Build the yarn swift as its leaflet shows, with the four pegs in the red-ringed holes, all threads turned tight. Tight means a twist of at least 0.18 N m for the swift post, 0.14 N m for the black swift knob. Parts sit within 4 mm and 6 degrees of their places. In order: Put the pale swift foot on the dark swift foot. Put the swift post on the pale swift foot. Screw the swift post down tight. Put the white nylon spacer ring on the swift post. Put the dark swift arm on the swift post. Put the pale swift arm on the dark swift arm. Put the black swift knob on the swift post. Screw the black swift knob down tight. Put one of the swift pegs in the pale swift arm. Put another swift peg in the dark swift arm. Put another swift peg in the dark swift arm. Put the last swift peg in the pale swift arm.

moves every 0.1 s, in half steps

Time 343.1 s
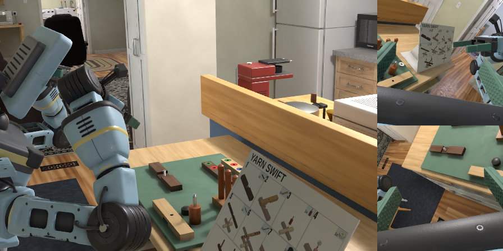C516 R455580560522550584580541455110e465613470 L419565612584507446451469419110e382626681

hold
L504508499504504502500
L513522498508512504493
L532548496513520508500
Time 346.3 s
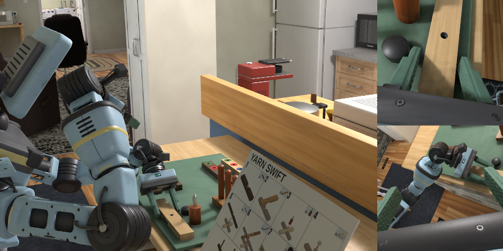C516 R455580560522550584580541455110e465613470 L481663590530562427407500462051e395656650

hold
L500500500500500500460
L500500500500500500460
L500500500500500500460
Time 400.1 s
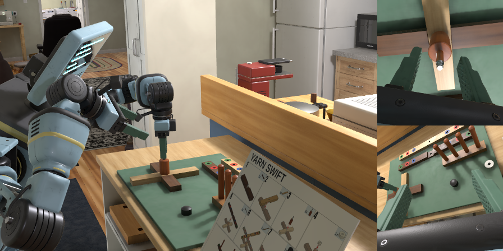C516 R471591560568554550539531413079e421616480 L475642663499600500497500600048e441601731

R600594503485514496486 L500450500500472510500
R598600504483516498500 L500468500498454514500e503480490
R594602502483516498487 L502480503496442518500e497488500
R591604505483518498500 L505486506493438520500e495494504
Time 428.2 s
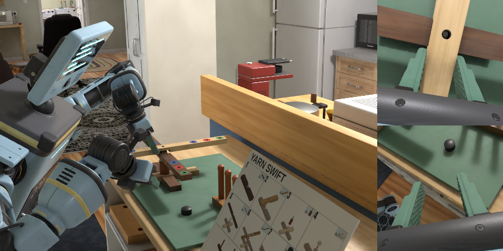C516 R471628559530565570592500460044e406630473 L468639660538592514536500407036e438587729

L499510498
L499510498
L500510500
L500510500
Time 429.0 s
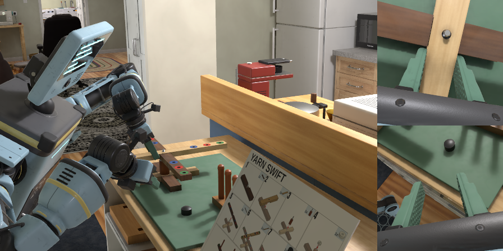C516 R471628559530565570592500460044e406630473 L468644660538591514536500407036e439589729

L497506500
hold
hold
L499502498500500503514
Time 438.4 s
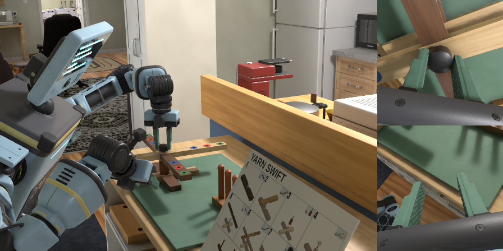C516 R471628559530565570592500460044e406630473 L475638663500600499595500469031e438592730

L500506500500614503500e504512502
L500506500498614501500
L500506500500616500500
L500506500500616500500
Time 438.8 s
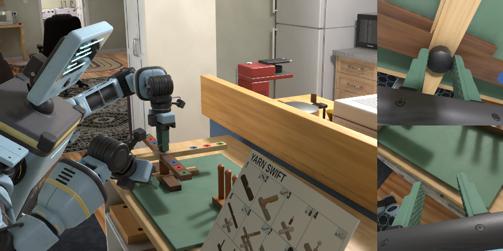C516 R471628559530564570592500460044e406630473 L475638663500600500538500407031e439594731

L500506497498616501500e504512499
L500506497500614500500
L500506497500616500500
L500506497498618501500e502514503
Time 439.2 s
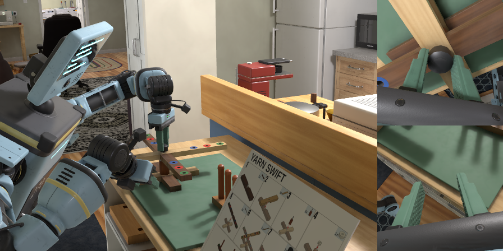C516 R471628559530565570592500460044e406630473 L475638663500600500454500411031e441597730

L500506497498618501500
L500506497498614501500
L500506497498614501500
L500506497498616501500e503512500
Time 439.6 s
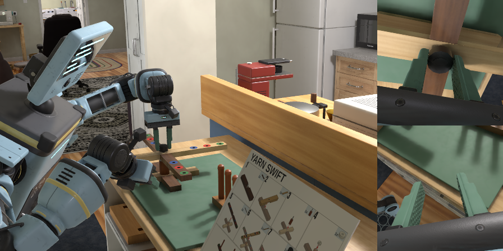C516 R471628559530565570592500460044e406630473 L475638663500600500402500479031e441600730

L500506497498616501500
L499506496498616501500
L499506496498616501500e503512500
L499506496498616501500
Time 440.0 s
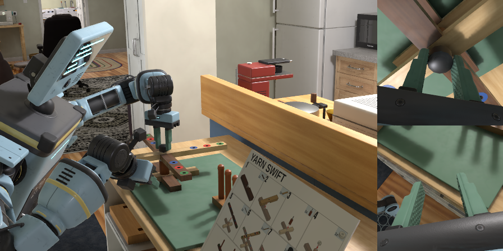C516 R471628559530565570592500460044e406631473 L475638663500600500421500561031e442602730

L498506497498616501500
L498506497498614501500e505512496
L498506497500614503500
L498504497500616503500e505510496
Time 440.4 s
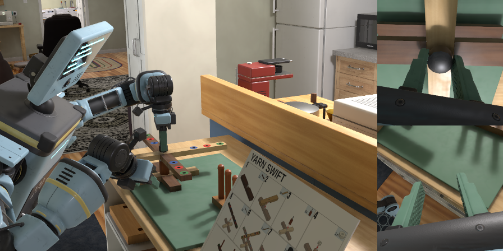C516 R471628559530564570592500460044e406630473 L475638663500600500496500600031e443605730

L498502497498616501500
L498500497498616501500
L498500497500608500510e503506498
L498500497500566500500
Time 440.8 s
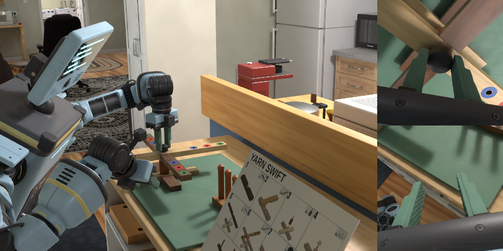C516 R471628559530565570592500460044e406630473 L475638663500600500573500569037e443607729

hold
hold
L501500502500492500500e500494503
Re500502500 L501500502500452500500e492476503
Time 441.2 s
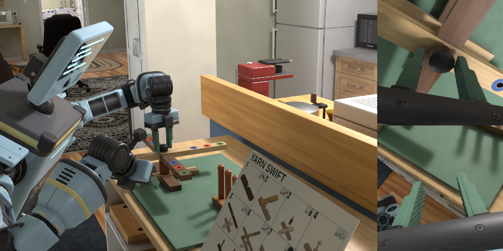C516 R471628559530565570592500460044e406630473 L475638663500600500578500563041e443606729

L500500500500406500500
L500498500500386500500e494480502
L500500500500384500500
L501500502500382500500
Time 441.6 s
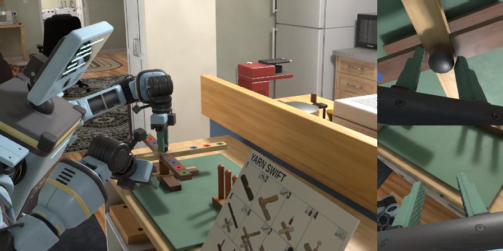C516 R471628559530564570592500460044e406630473 L475638663500600500511500599041e442602730

L500500500500382500500e496486501
L500500500500384500500
L500500500500384500500
L500500500500382500500e496486501
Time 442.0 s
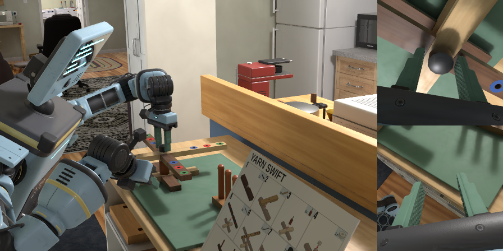C516 R471628559530565570592500460044e406631473 L475638663499600500429500570041e441600730

L500500500500384500500
L500500500500384500500
L500500500500384500500e496490501
L500498500502384499500
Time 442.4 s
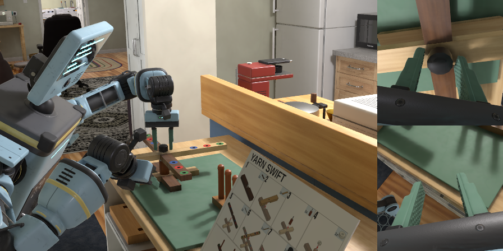C516 R471628559530565570592500460044e406631473 L475638663499600499401499489041e440597730

L498500501502384499500e494482499
L500500500500384500500
L500500500500382500500
L500500500500382500500e494484499
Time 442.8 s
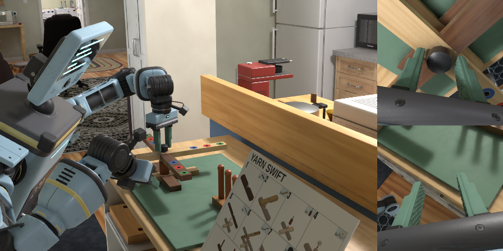C516 R471628559530564570592500460044e406631473 L475638663499600500446499416041e439594730

L500500500500384500500
L500500500500388500500
L500500500502390499500
L500500500502392499500
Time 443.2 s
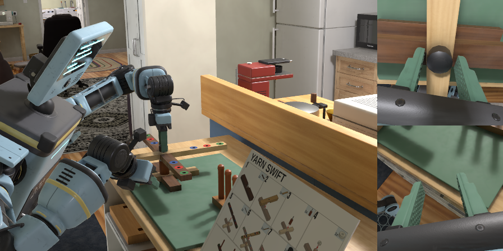C516 R471628559530565570592500460044e406631473 L475638663500600500529500404041e438591730

L500500500500386500500
L501500502500384500500
L501500502500384500500e494486499
L500500500500384500500
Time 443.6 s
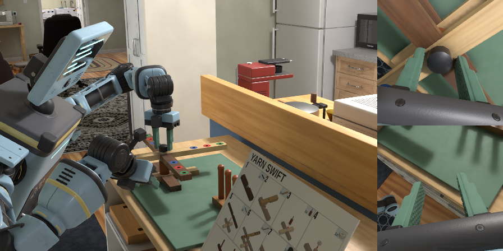C516 R471628559530565570592500460044e406631473 L475638663500600500592500461041e438589730

L498500501501386502460
L500500500501422502500e496486498
L500500500500470500500
hold
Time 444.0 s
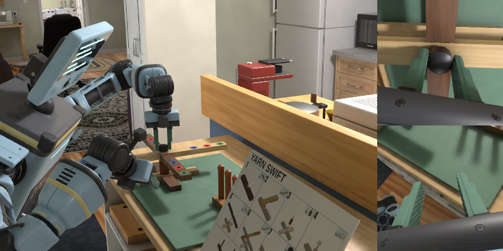C516 R471628559530564570592500460044e406631473 L475638663499600500599501517031e437587730

hold
hold
L500500500500550500500
L500502500500598500500
L499504498499614498500e504514502
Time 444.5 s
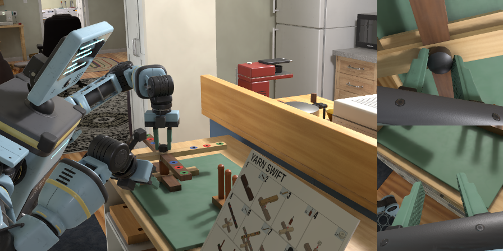C516 R471628559530565570592500460044e406631473 L475638663499600500598501481031e438589730

L499504498498616501500
L499504498498618501500
L499504498498618501500
L499504498498618501500e502512503
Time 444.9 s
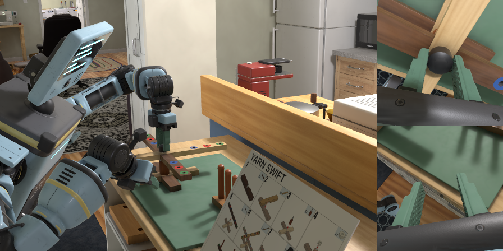C516 R471628559530565570592500460044e406631473 L475638663500600500547500411031e439592730

L499504498498616501500
L499504498498618501500
L499504498498618501500e504516502
L499504498498616501500
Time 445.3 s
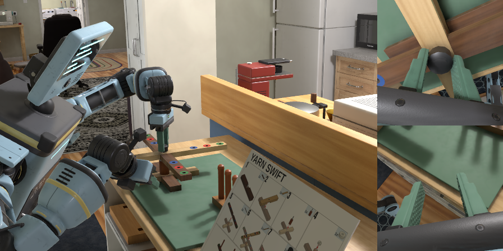C516 R471628559530565570592500460044e406631473 L475638663500600500461500408031e440595730

L499504498498618501500
L499504498498616501500e504514499
L499504498500618503500
L499504498500618503500e504512499
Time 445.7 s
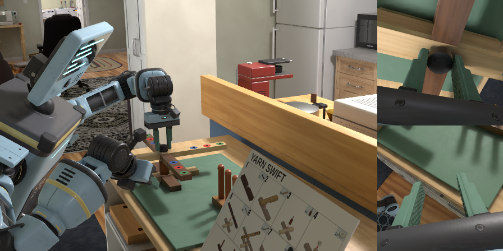C516 R471628559530565570592500460044e406631473 L475638663500600500404500472031e441598730

L499504498500618503500
L499504498500618503500e504512499
L499504498500616503500
L499504498500616503500
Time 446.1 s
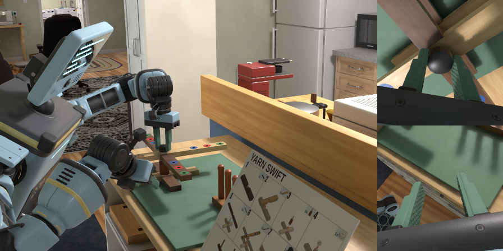C516 R471628559530564570592500460044e406631473 L475638663500600500418500557031e441600730

L499504498500616503500e503510500
L499504498501618502500
L499504498501618502500
L500504497501618502500e506510495
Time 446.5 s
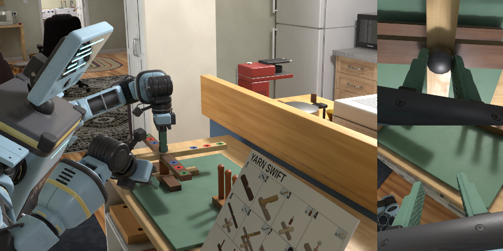C516 R471628559530565570592500460044e406631473 L475638663500600499493501600031e442603730

L500502497501616502500
L500500497500616500500
L500498497500608500510e503506498
L500498497500568500509
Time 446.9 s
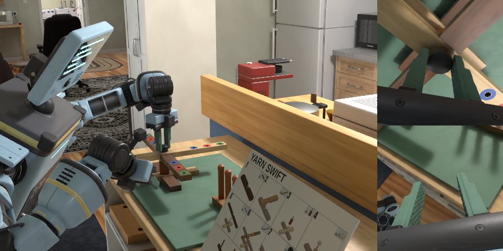C516 R471628559530565570592500460044e406631473 L475638663499600499571501571033e443605730

L500498497500524500500
hold
L498500501500492500500
L498500501500450500500
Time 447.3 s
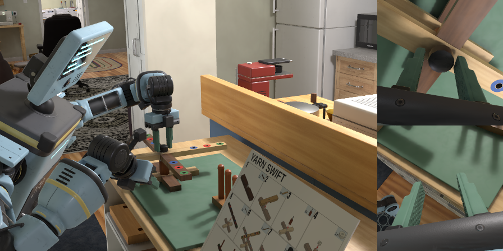C516 R471628559530565570592500460044e406630473 L475638663499600499577501564040e443605730

L500500500500406500500e491474504
L500502500500386500500e490466503
L501500502502384499500
L500500500501382502500e496484501
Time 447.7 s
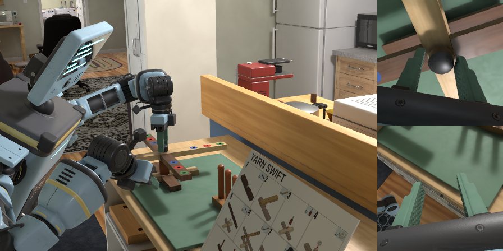C516 R471628559530565570592500460044e406631473 L475638663500600500509500600040e441600730

L500500500500382500500
L500500500500382500500
L500500500500382500500e494486502
L501500502500382500500
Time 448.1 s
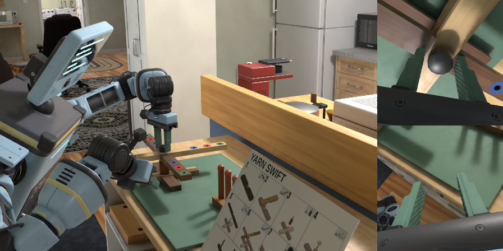C516 R471628559530565570592500460044e406631473 L475638663499600500428500569040e440597730

L500498500500384500500
L500500500500384500500
L500500500502384499500e496484498
L500500500502382499500
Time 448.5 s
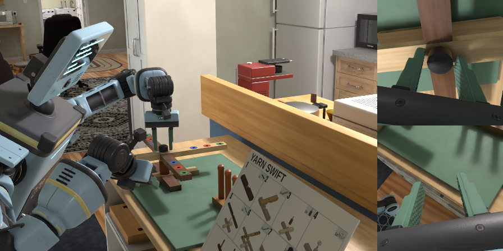C516 R471628559530565570592500460044e406631473 L475638663499600500401499487040e440595730

L500498500500384500500
L500500500500388500500e494486502
L500500500500390500500
L500500500500390500500
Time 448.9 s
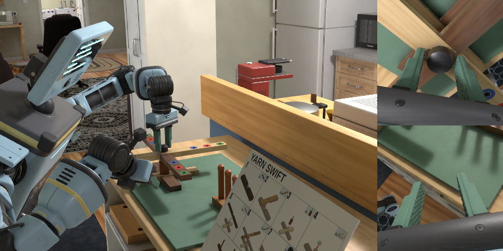C516 R471628559530564570592500460044e406630473 L475638663500600500445499416040e439592730

L500500500500388500500
L500500500500384500500
L500500500501382502500
L500500500503382500500e495480496
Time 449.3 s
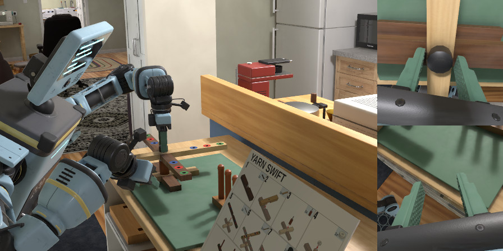C516 R471628559530565570592500460044e406631473 L475638663499600499529500404040e438591730

L500500500502382499500
L498500501500384500500
L501500502500384500500e493482498
L501500502500382500500
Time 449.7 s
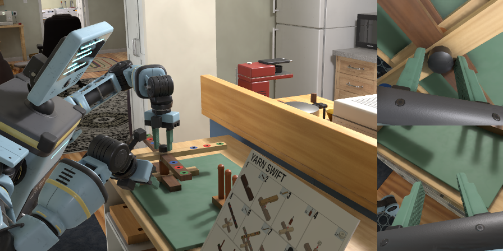C516 R471628559530565570592500460044e406631473 L475638663499600500593500463040e437586730

L500500500500386500460
L500500500500422500500
L500500500500470500500
hold
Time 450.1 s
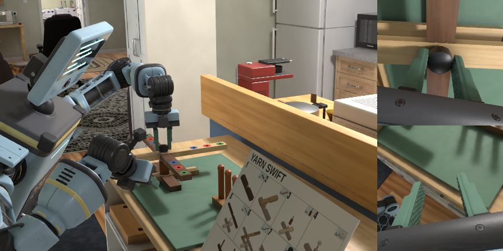C516 R471628559530564570592500460044e406631473 L475638663500600499598501519031e436585730

hold
hold
L500500500500550500500
L500502500500600500500e506512501
L500504500500614500500
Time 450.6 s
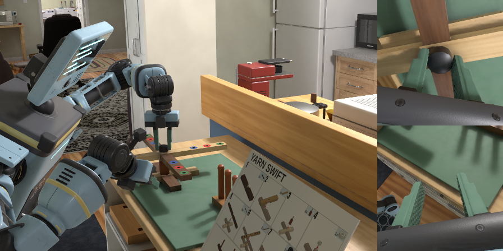C516 R471628559530565570592500460044e406631473 L475638663499600499598500482031e437586730

L500506500500616500500
L500506500500618500500e506514501
L499506498500616500500
L499506498500616500500
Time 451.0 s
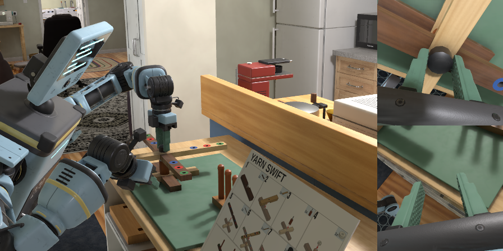C516 R471628559530565570592500460044e406631473 L475638663500600500548500412031e438589730

L499506498498618501500e504514502
L499506498498620501500
L499506498500616500500
L499506498498616501500
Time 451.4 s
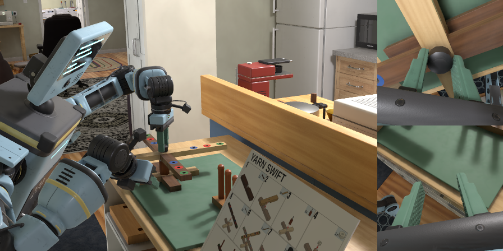C516 R471628559530565570592500460044e406631473 L475638663500600500462500407031e439593730

L499506498498616501500e504516502
L499506498498618501500
L499506498498618501500e503510500
L499506498498618501500
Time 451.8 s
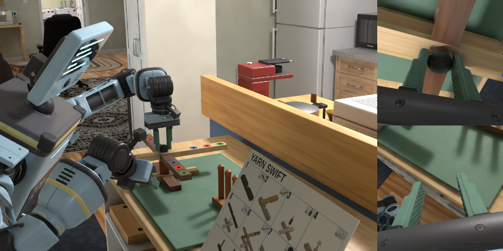C516 R471628559530565570592500460044e406631473 L475638663500600500404500471031e440595730

L499506498500618503500
L499506498500618503500
L500506500498618501500e503512500
L500506500498616501500
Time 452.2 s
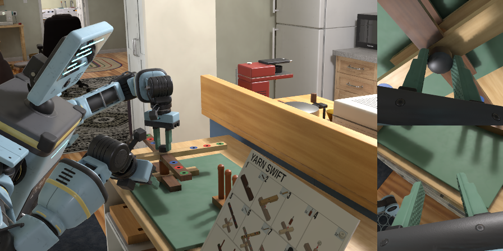C516 R471628559530565570592500460044e406631473 L475638663500600500417500556031e441598731

L499506498501618502500
L499506498501618502500e504512499
L499506498500616503500
L499504498501618502500
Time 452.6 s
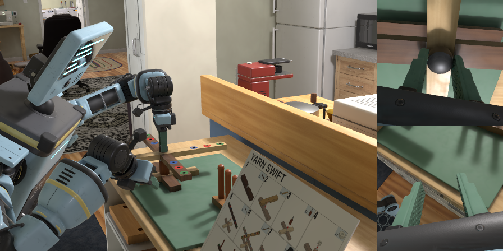C516 R471628559530565570592500460044e406631473 L475639663500600500491500600031e441601730

L500502497501616502500e504510499
L500500497498616501500
L500500497500608500510
L500500497500568500509
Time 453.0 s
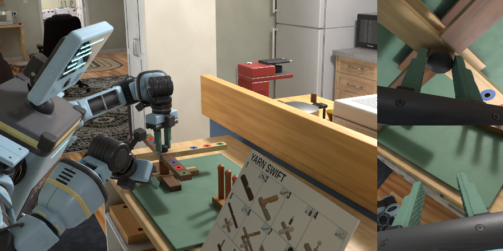C516 R471628559530565570592500460044e406631473 L475638663500600500570500571040e442603730

hold
L500500500500504500500
L498500501500492500500
L500500500500450500500e495490504
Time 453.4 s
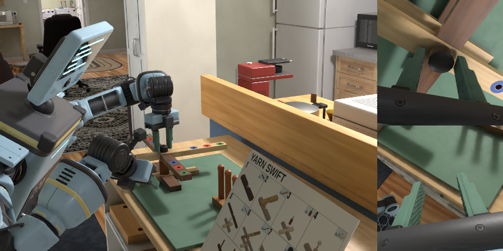C516 R471628559530565570592500460044e406631473 L475639663500600500576500565040e443604730

L500500500500406500500
L500500500500386500500
L500500500500384500500e496486501
L500500500500382500500
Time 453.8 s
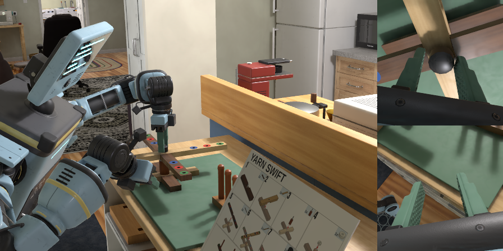C516 R471628559530565570592500460044e406631473 L475639663500600500508500600040e442601730

L500498500500382500500
L500500500500382500500e496486501
L501500502500382500500
L500500500500384500500
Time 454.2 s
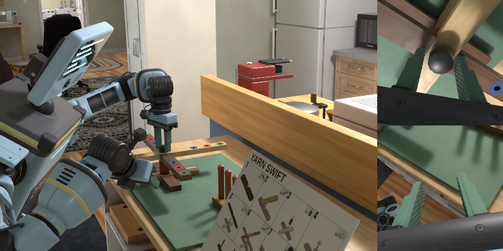C516 R471628559530564570592500460044e406631473 L475638663500600500427500568040e441598730

L500500500500382500500e496488501
L500500500500382500500
L500500500500384500500e496484498
L500500500500384500500
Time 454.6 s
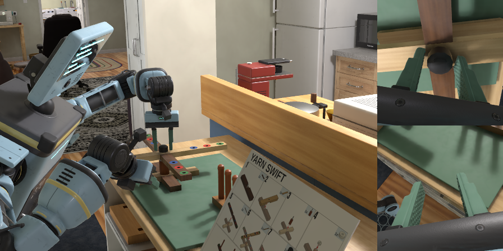C516 R471628559530565570592500460044e406631473 L475638663500600500401499486040e440596730

L500500500500384500500
L498500501500382500500e494484499
L498500501501384502500
L500500500500382500500
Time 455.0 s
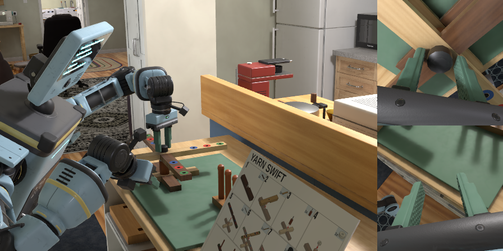C516 R471628559530564570592500460044e406631473 L475638663499600500449499414040e439593730

L502500499502382499500e496484498
L501500502502382499500
L500498500500382500500
L500500500500384500500e494486499
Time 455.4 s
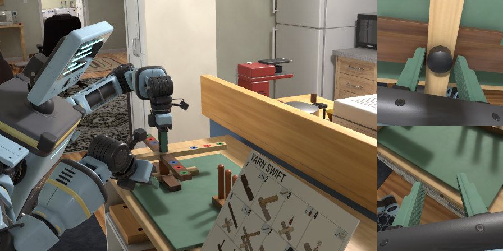C516 R471628559530564570592500460044e406631473 L475638663500600500535500406040e438590730

L501500502500384500500
L498500501500382500500e493482498
L500500500501384502500
L500500500501384502500e494478495
